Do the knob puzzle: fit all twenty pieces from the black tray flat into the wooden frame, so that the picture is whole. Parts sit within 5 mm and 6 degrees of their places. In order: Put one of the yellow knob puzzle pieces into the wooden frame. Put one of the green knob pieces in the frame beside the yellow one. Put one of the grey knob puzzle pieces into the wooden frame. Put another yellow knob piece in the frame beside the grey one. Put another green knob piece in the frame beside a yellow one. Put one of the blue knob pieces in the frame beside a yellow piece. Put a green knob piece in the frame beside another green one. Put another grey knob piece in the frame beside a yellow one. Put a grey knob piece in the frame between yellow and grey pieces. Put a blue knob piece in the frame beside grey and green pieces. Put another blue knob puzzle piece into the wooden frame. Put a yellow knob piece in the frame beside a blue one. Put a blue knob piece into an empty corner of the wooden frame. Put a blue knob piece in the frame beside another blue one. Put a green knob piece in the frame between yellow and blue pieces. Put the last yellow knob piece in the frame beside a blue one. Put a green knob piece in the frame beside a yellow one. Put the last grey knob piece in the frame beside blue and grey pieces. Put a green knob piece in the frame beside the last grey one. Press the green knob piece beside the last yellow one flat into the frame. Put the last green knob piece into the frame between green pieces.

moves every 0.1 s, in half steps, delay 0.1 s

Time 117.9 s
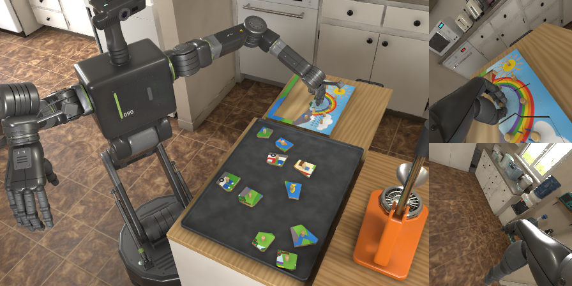C543 R399662384500600500514500401096t515488623i521606624m504606625r487607622l472604602e339660437 L590777600501600502462502407007t515466624i524444625m506442626r490458558l478459552e520697617

L499486499t500507500i500493500m500493499r500501501l500500501
L497474497t500509500i500489500m500489499r500500503l500500503
L493456487500504500500t500505500r500500504l500500503
L488446470500508500500m500497500r500501503l501502505
L476448440500516500500r500500502l501502503
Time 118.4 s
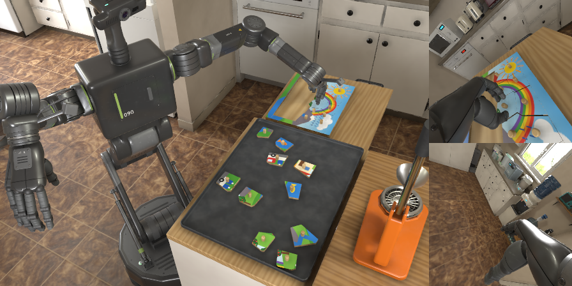C543 R400662384500600500514500401096t515488623i521606624m504606625r487607622l472604602e339660437 L589771598501600502460502408027t514474624i524433625m506431625r490458561l478459555e519697619

L466460408500524500500r500500502l501501503
L454470384499532501500l500500502e509500489
L447476374499534501500r499500502e516502479
L440478372499536501500
L436480376499536501500
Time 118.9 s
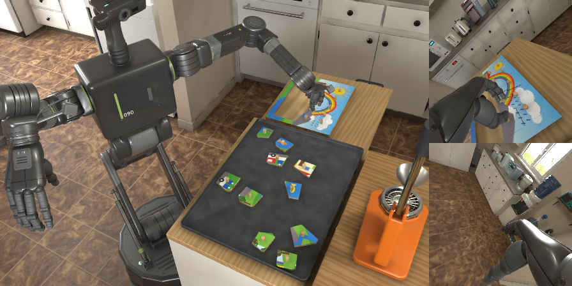C543 R399662384500600500514500401096t515488623i521606624m504606625r487607622l472604602e339660437 L579762573501600501440502420027t514474624i524432625m506432625r490459564l479461560e520697618

L429484380497538503500r500501501
L423488380499538501500
L419492384499538501500
L414496386499538501500r500500501
L409498391500538503500
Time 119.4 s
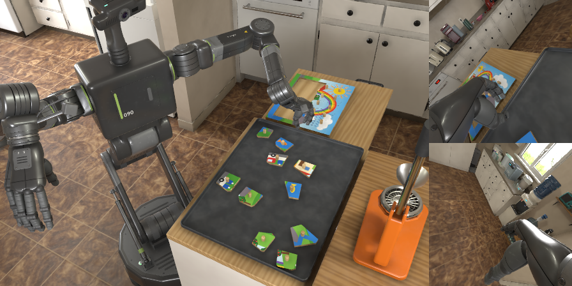C543 R399662384500600500514500401096t515488623i521606624m504606625r487607622l472604602e339660437 L558759540501600500415500447027t514474624i524432625m506432625r490459565l478461560e529694604

L404500395500538500500e538486418
L400498399500538500500e534484408
L397496405500538500500e530482400
L390498409500538503500e525484392
L389500415499538501500
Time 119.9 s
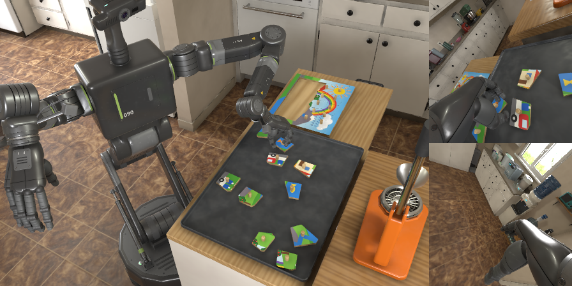C543 R399662383500600500514500401096t515488623i521606624m504606625r487607622l472604602e339660437 L535759518501600500403501474027t514474624i524432625m506432625r490459566l478461560e536691585

L385500419499538501500
L382498424500538500500e498500370
L379498430500536500500e487500364
L379498435501536501500e474502365
L388502446500532503500e467506380
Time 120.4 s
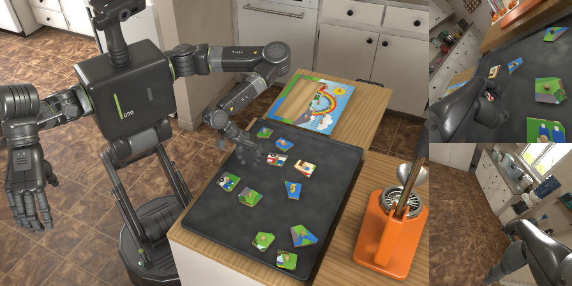C543 R399662383500600500514500401096t515488623i521606624m504606625r487607622l472604602e339660437 L505760498501600500400501507027t514474624i524432625m506432625r490459566l478461560e537690553

L406508459499526501500e468508401
L437520474499518501500
L465524486499510501500
L486522497
L496514501
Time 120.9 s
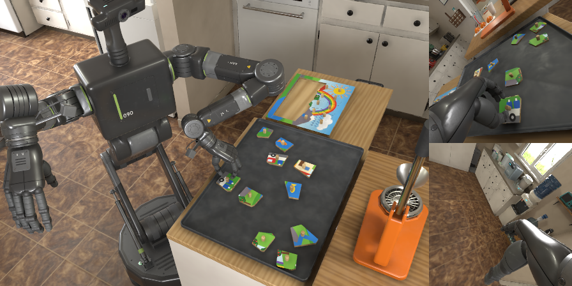C543 R399662383500600500514500401096t515488623i521606624m504606625r487607622l472604602e339660437 L488764490500600500403500523027t514474624i524432625m506432625r490459566l478461560e530693530

L501506501500500500500
hold
hold
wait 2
L501498504
L503498506
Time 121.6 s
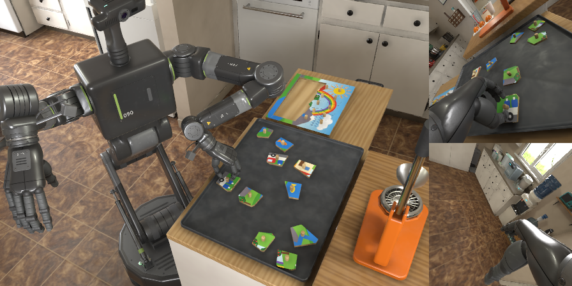C543 R399662383500600500514500401096t515488623i521606624m504606625r487607622l472604602e339660437 L488765490500600500403500524027t514474624i524432625m506432625r490459566l478461560e529694529

hold
hold
L500498503
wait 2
L499506501t501496500i499505500m500505500
L499512501
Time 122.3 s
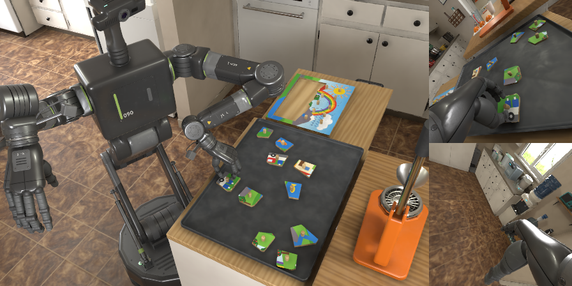C543 R399662383500600500514500401096t515488623i521606624m504606625r487607622l472604602e339660437 L488765490500600500403500524026t515474624i524432625m506432625r490459566l478461560e530695530

L497518503t500496500i500506500m500505500
L500518503t500496500i500505500m500505500
L500514503i500505500m500505500
L500506503t500496500i500506500m500505500
Lt500496500i500506500m500505500
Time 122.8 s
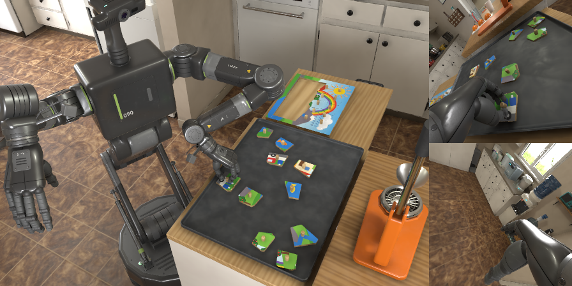C543 R399662383500600500514500401096t515488623i521606624m504606625r487607622l472604602e339660437 L488769490500600500403500524011t515467624i524441626m506441625r490459566l478461560e529697529

L500500503t500496500i500506500m500505500
Lt499500500i500504500m500501500
L499498501t500496498i499503498m500502498r500500499l500500499
L499488501t501492498i499503498m500503498r500500497l501500497
L503474503t501492498
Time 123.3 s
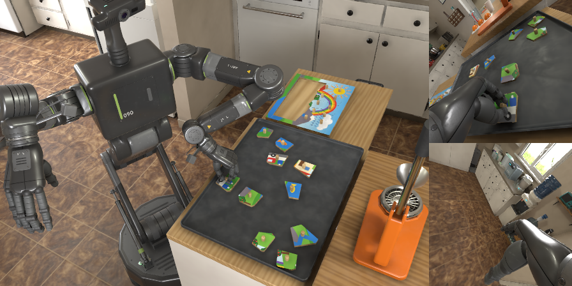C543 R399662383500600500514500401096t515488623i521606624m504606625r487607622l472604602e339660437 L488769490500600500403500524006t515466624i524446626m506444625r490459566l478461560e529697529

L513456507t501492498i499503499r500500497l501500497e509470519
L526448514t501493498i499504499m500504499r500500497e517458536
L556454524l500500498
L585468538r500500497l500500498
L609482551500498500500
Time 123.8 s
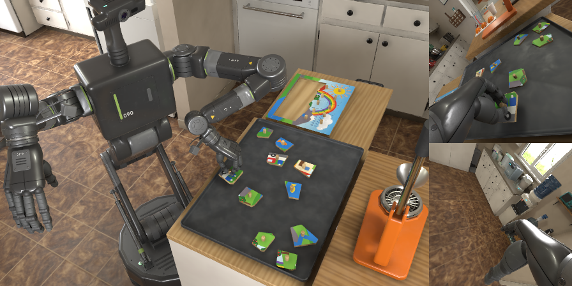C543 R399662383500600500514500401096t515488623i521606624m504606625r487607622l472604602e339660437 L493760492500600500403500524005t515465624i524446626m507444626r490460561l479461555e533690537

L620494560m499504498r500499498l501499498e525492666
L625498569500498500500e506498673
L622498574500498500500
L615498579r500499499l500499499
L612498584499498499500
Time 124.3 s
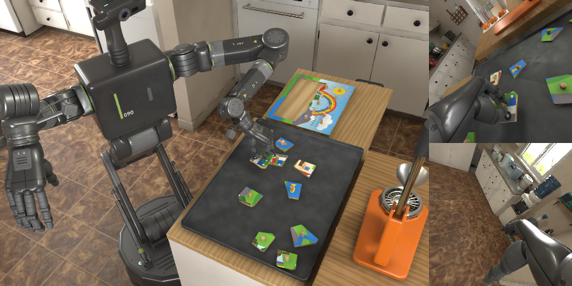C543 R400662383500600500514500401096t515488623i521606624m504606625r487607622l472604602e339660437 L522758507499600500403499522004t515465624i524446626m506444625r490459558l479460553e537689578

L608498588
L605498594501498499500
L597498601501498499500e429532611
L594498606e425536601
L584498610499498499500
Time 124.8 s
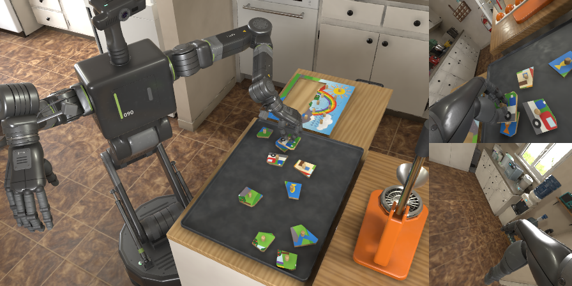C543 R399662384500600500514500401096t515488623i521606624m504606625r487607622l472604602e339660437 L550758529500600500402499521004t515465624i524446626m506444625r490458558l479459552e524696613

L579498616
L570500618500498500500
L563502622500496500500e432516553
L557504628
L548508630
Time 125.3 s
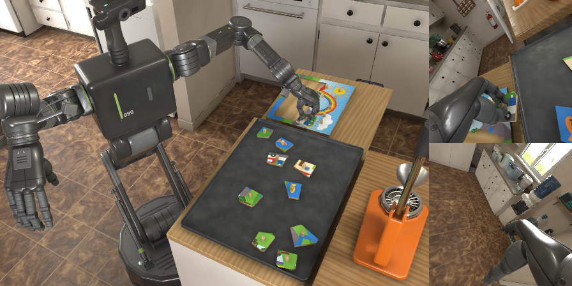C543 R399662384500600500514500401096t515488623i521606624m504606625r487607622l472604602e339660437 L571759562499600500402499518004t515465624i524446626m506444625r490458558l479459552e502703634

L538510631501498499500e442500535
L531510633e445504529
L526508635e450502525
L518508636e454502521
L511508638501498499500e457502518
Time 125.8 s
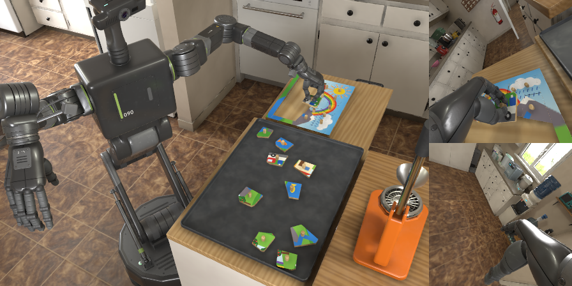C543 R399662384500600500514500401096t515488623i521606624m504606625r487607622l472604602e339660437 L580761592500600500402500517004t515465624i524446626m506444625r490458558l479459552e491703640

L506508635e464504514
L500508637500498500500e469512510
L496510633500498500500
L492518614
L491526593
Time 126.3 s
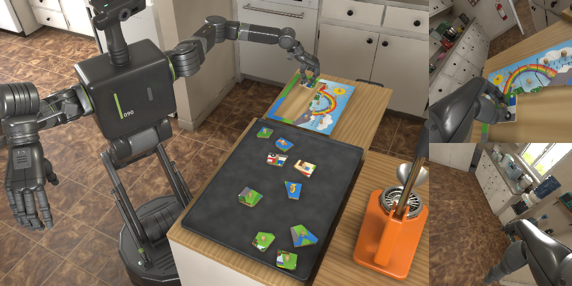C543 R399662384500600500514500401096t515488623i521606624m504606625r487607622l472604602e340660437 L582764627500600499401500516004t515464624i524446626m506444625r490458558l479459552e482705643

L494532558
L496532528
L498524507
L500514500501498499500
hold
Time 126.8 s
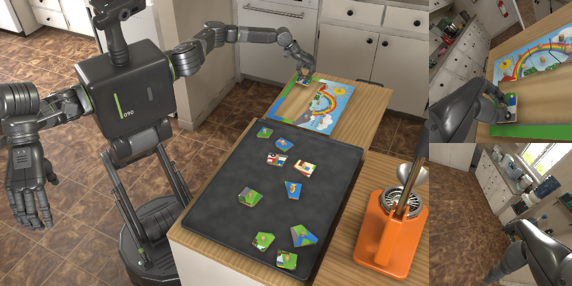C543 R399662384500600500514500401096t515488623i521606624m504606625r487607622l472604602e340660437 L581772642500600500401500516004t515464624i524446626m506444625r490458558l479459552e481710643

hold
hold
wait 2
L497496494
L499496493
hold
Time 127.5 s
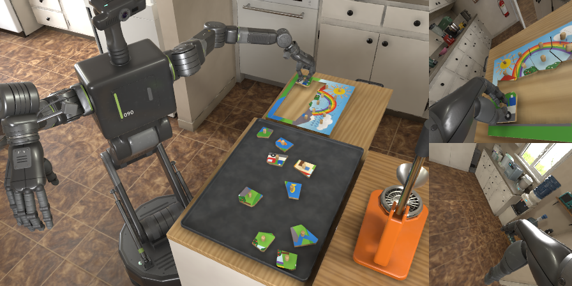C543 R399662384500600500514500401096t515488623i521606624m504606625r487607622l472604602e340660437 L581773641500600500401500515004t515464624i524446626m506444625r490458558l479459552e481710643

hold
hold
L497498497500502500500
L496498496504508496500
L494500497506510492500
L496502496
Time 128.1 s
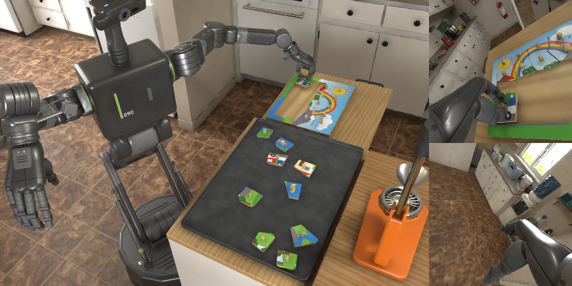C543 R399662384500600500514500401096t515488623i521606624m504606625r487607622l472604602e340660437 L580773641502600501402502518004t515464624i524446626m506444625r490458558l479459552e480710643

L497504497
L500506497
L501506499
L500506500
L497504503
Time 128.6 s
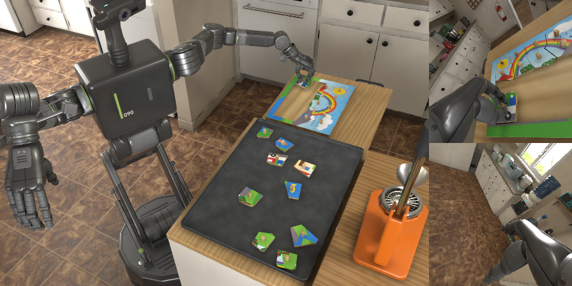C543 R399662384500600500514500401096t515488623i521606624m504606625r487607622l472604602e340660437 L580775641504600502402503520004t515464624i524446626m506444625r490458558l479459552e479712643

L497502503
L497500500
L500500497
hold
hold
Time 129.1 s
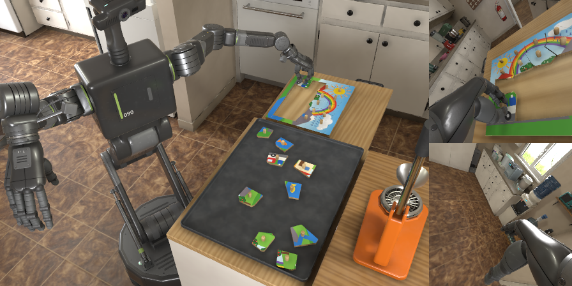C543 R399662384500600500514500401096t515488623i521606624m504606625r487607622l472604602e340660437 L580776642504600502402503520004t515464624i524446626m506444625r490458558l479459552e479713643

hold
L499498499503500500500t500496499i499503499m500502499
L499500499t500499500i500501500m500501500
Lt500501500i500499500m500499500
Lt500501500i500498500m500498500
Lt500502500i500498500m500498500
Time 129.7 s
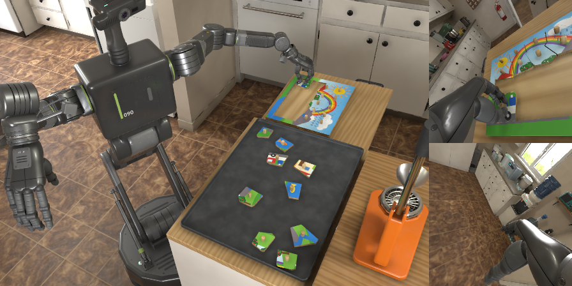C543 R399662384500600500514500401096t515488623i521606624m504606625r487607622l472604602e340660437 L580776642504600503402503520007t515466624i524445626m506443626r490458558l479459552e479712643

L500496497t500503500i500497500m500497500
L500486497t500507500i500491500m500493500r500500502l500501502
L499472496t500508500i500489500m500491500r500501504l500500503
L496456487500506500500t500505500l500501503
L491448473500512500500r500500504l500500503
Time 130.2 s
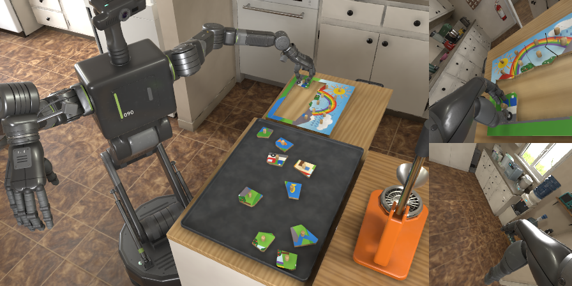C543 R399662384500600500514500401096t515488623i521606624m504606625r487607622l472604602e340660437 L580773642504600503402503520024t515473624i524434626m506434626r490459561l478459555e479710643

L479452443500526503500
L470464413500542503500r500500502l500500502
L462476387498554504500r500500502
L457484373498560504500
L456486366498562504500r500501502l500500501
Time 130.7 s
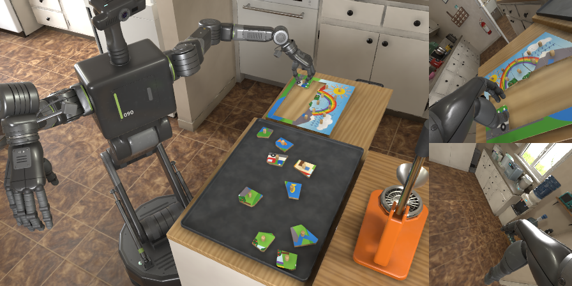C543 R399662384500600500514500401096t515488623i521606624m504606625r487607622l472604602e340660437 L574765626503600502411502545027t515474624i524432626m506433626r490459564l478460558e476708645

L455486364498564504500e516512493
L455486364498564504500
L455486364497564503500l501501501
L455488367497564503500
L455488364499564501500
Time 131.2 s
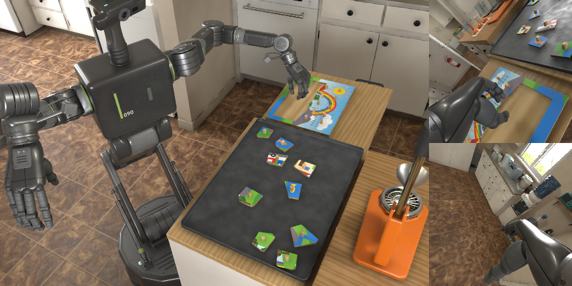C543 R399662384500600500514500401096t515488623i521606624m504606625r487607622l472604602e339660437 L563761593501600501447500585027t515474624i524432626m506432626r490460566l478460559e481709643

L456488368500562500500e563502474
L456490368500562500500
L456492368499562501500
L455496367499562501500
L453496366499564501500
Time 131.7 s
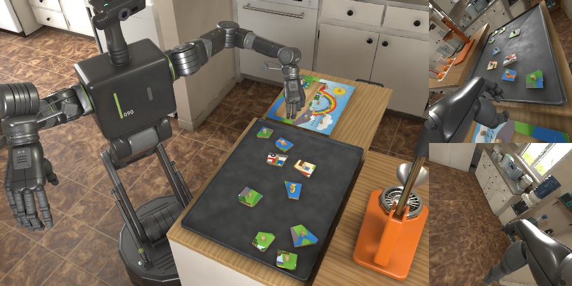C543 R399662384500600500514500401096t515488623i521606624m504606625r487607622l472604602e339660437 L551759561501600500499500600027t515474624i524432626m506432626r490460566l479461559e497708636

L454498370500562500500
L454498370500562500500
L456498374500558500500
L462502390499552501500
L469510411499542501500
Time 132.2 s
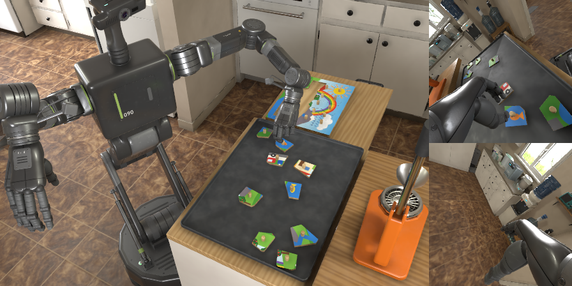C543 R400662384500600500514500401096t515488623i521606624m504606625r487607622l472604602e339660437 L539759525500600501555499583027t515474624i524432626m506432626r490460566l479461559e526696609

L479518443497526500500
L487524471499514499500
L495518491
L499512499
hold
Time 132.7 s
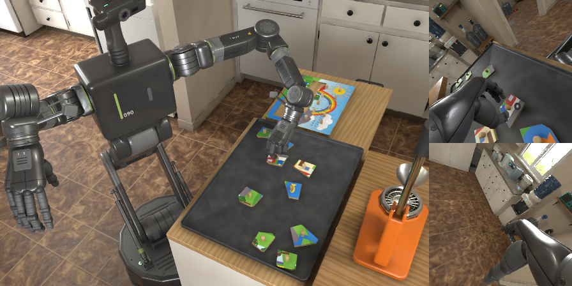C543 R400662383500600500514500401096t515488623i521606624m504606625r487607622l472604602e339660437 L535764514500600500569499572027t515474624i524432626m506432626r490460566l479461559e532692599

hold
L497498500
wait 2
L499498501
hold
L498498504
hold
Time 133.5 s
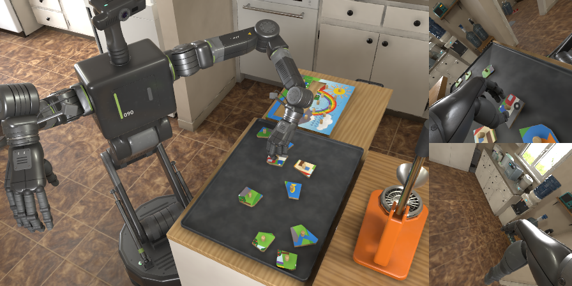C543 R400662383500600500514500401096t515488623i521606624m504606625r487607622l472604602e339660437 L535765514501600500569500573027t515474624i524432626m506432626r490460566l479461559e532692599

L497498503
hold
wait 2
L500506500t500495500i500507500m500506500
L500514500500500503500
L500520500t500495500i500507499m500506499
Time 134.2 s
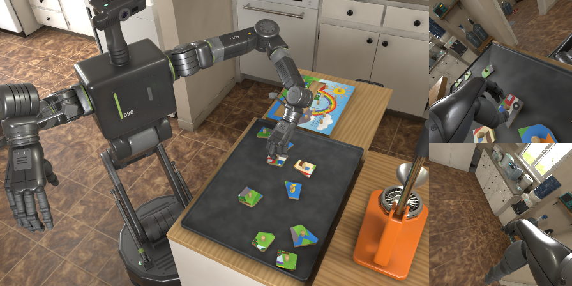C543 R399662383500600500514500401096t515488623i521606624m504606625r487607622l472604602e339660437 L535765515501600500569500573024t515473624i524434626m506434626r490460566l479461559e531692599

L499518499t500496500i500507499m500506499
L499514499t500496500i500506500m500505500
Lt500496500i500505500m500504500
L500500500t500495500i499505500m500505500
Lt500499500i499505500m500505500
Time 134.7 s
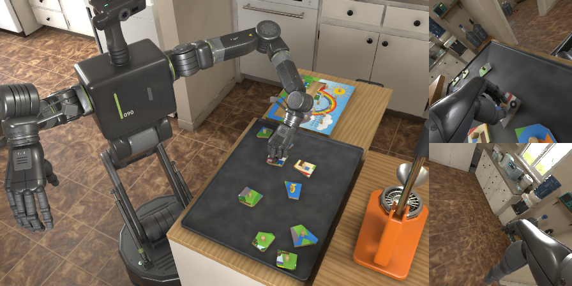C543 R400662383500600500514500401096t515488623i521606624m504606625r487607622l472604602e339660437 L535769515499600500569501573007t515466625i524445626m506443625r490460566l479461559e532692597

Lt500497499i499502499m500501499
L499498501t501492497i499503498m500502498r500500498l500500498
L499488501t501491497r500500497
L499476501t500491498i499504499m500504499r500500497l501500497
L501458510500498500500t500493498i499505498m500504498r500500497
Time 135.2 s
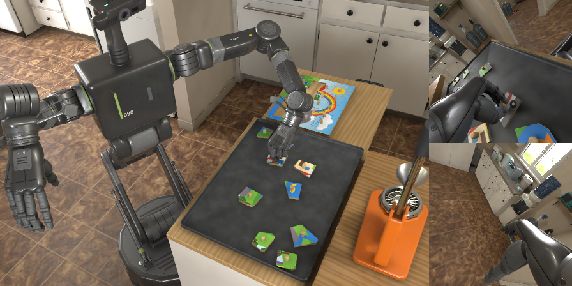C543 R400662383500600500514500401096t515488623i521606624m504606625r487607622l472604602e339660437 L535769515499600500569501573004t515464624i524446626m506444625r490460564l479461558e532693598

L505446523500492500500m500505498r500500497l500500498
L513452551500482500500r500500497l500500498
L522466581500474500500
L532484610500464500500i499504499m500504498r500499498l500499498
L539494626500458500500
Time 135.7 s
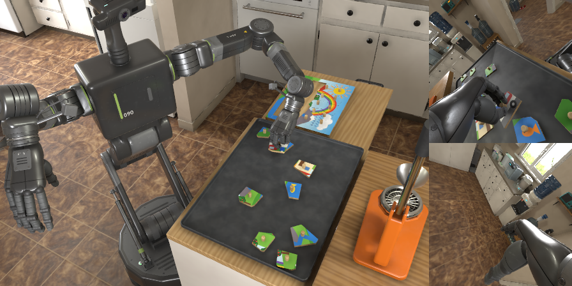C543 R400662383500600500514500401096t515488623i521606624m504606625r487607622l472604602e339660437 L538759524499600500560501580004t515465624i524446625m506445625r491460560l479461554e525696610

L540498633503454500500
L540498633503456500500r499499499l500499499
L539498629500456500500
L540502630500456500500
L541504631503454500500r500499499
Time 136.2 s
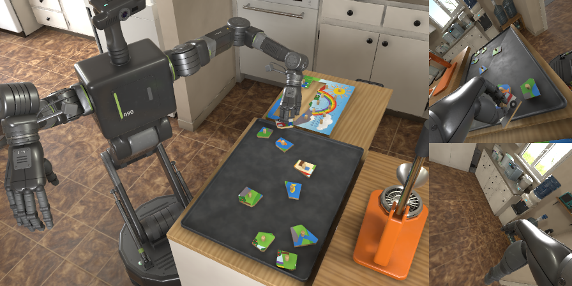C543 R399662384500600500514500401096t515488623i521606624m504606625r487607622l472604602e339660437 L548758556500600499527501596004t515465624i524446626m506445625r490459558l478459553e504703633

L541508631503454500500
L541510629501456499500
L540512630500456500500e454516518
L541512629500456500500
L541512629501454499500
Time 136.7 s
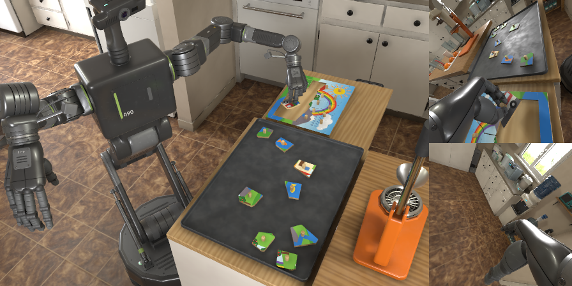C543 R399662384500600500514500401096t515488623i521606624m504606625r487607622l472604602e339660437 L559761590500600499487501599004t515465624i524446626m506445625r490458558l478459552e488705641

L539512626503456500500
L537514624503456500500
L534520606501464499500
L529526583501470499500
L520532550501482499500
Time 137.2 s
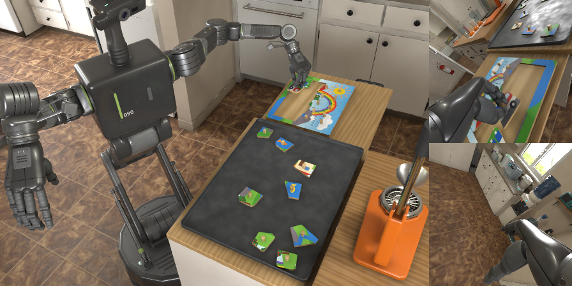C543 R399662384500600500514500401096t515488623i521606624m504606625r487607622l472604602e339660437 L569765622500600499452501587004t515465624i524446626m506445625r490458558l478459552e484708642

L509534522503492500500
L503526503
L500514497
hold
hold
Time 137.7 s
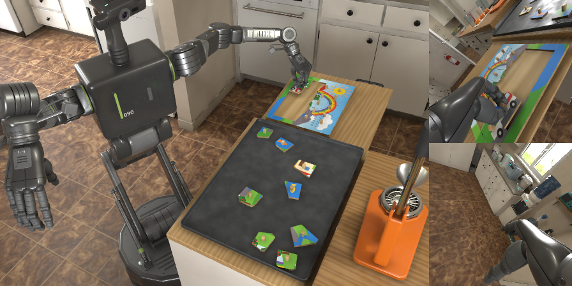C543 R399662384500600500514500401096t515488623i521606624m504606625r487607622l472604602e339660437 L571772629500600500444500583004t515465624i524446626m506445625r490458558l478459552e486711641

L499498499
hold
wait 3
L502496493
L502496493
hold
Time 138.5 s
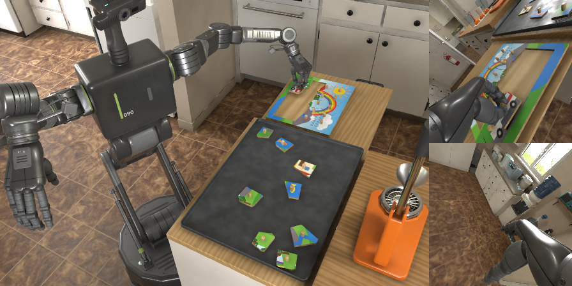C543 R399662384500600500514500401096t515488623i521606624m504606625r487607622l472604602e339660437 L571772629500600500444500583004t515465624i524446626m506445625r490458558l478459552e486711641

hold
hold
L499498499497498500500
L497502500494498497500
L497506500
L499508499499498499500
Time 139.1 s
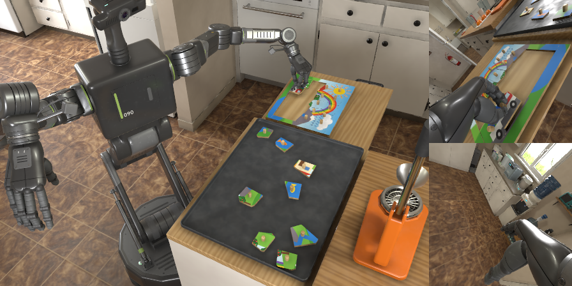C543 R399662384500600500514500401096t515488623i521606624m504606625r487607622l472604602e339660437 L571773629501600497444503583004t515465624i524446626m506445625r490458558l478459552e486712641

L499508499
L499506501
L498506504
L500504503
L500502500
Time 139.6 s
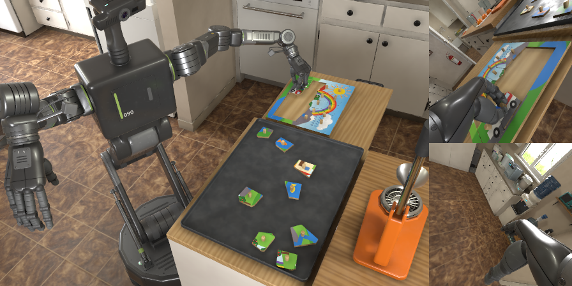C543 R399662384500600500514500401096t515488623i521606624m504606625r487607622l472604602e339660437 L571776630501600497443503582004t515465624i524446626m506445625r490458558l478459552e486714640

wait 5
L499498499
hold
hold
Lt501493498
L499498499499502501500t501497499i500502499m500502499
L499498501t500501500i500499500m500499500
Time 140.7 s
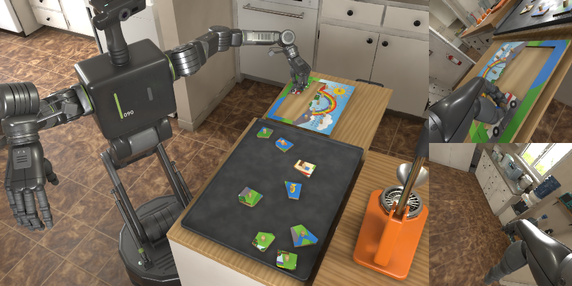C543 R399662384500600500514500401096t515488623i521606624m504606625r487607622l472604602e339660437 L571776630501600497443503582004t515465624i524446626m506445625r490458558l478459552e486714640

L500498500499502501500
L499498499t500502500i500498500m500499500
Lt500502500i500498500m500498500
L499496499t500504500i500497500m500497500
L499486499t500508500i499489500m500490500r500500502l500501502
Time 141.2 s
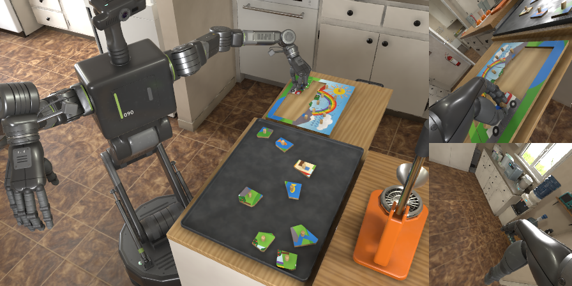C543 R399662384500600500514500401096t515488623i521606624m504606625r487607622l472604602e339660437 L571776630500600496444503583011t515468624i524443626m506441626r490458558l478459552e487714640

L499474496i499489500m500490500r500500504l500500503
L496456484500502500500t500504500m500494500r500501503l500502505
L494446467500506500500r500500502l500500503
L488452435501514499500r500500502l500500502
L485464402501522499500r500500502l501500502
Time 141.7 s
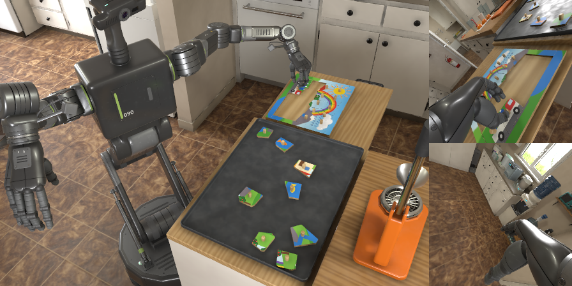C543 R399662384500600500514500401096t515488623i521606624m504606625r487607622l472604602e339660437 L570767626500600496446503584027t515474624i523432626m506432626r490458562l478460557e485711641

L481474378503528500500r500500502
L479480364503530500500r500500502
L476484358503530500500l500501501
L475486359503530500500r500501501
L475484359503530500500r500501501
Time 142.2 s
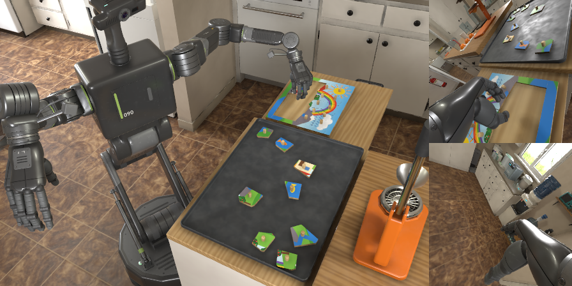C543 R399662384500600500514500401096t515488623i521606624m504606625r487607622l472604602e340660437 L564762591500600499471501596027t515475624i523432626m506432626r490459565l478461559e488706641

L475484359503530500500
L475486359500530500500r500501501
L475490356499532501500
L476492358497532500500
L475494359499532499500
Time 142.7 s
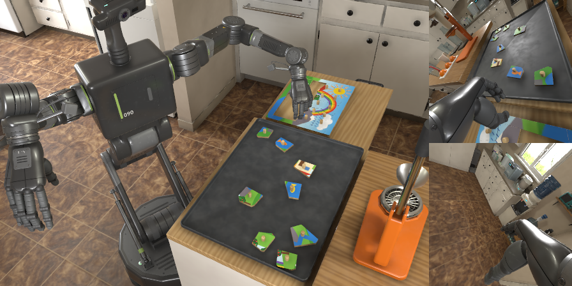C543 R399662384500600500514500401096t515488623i521606624m504606625r487607622l472604602e339660437 L558760559500600500495500600027t515475624i523432626m506432626r490460566l478461560e501703635

L475496362500530500500
L475498359500530500500
L475498359500530500500
L473498358499530499500
L475496359497530500500
